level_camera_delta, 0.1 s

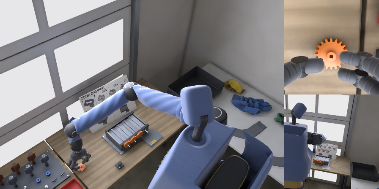R -321 1704 962, 0 100 -1, -78 0 -62, 21, tips 0 -23 158, 15 21 160, -15 21 160. Base. Camera 1736, 4 72 69, 100 -5 0

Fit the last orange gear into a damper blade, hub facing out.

R500513500500500500499i500500500m500500500
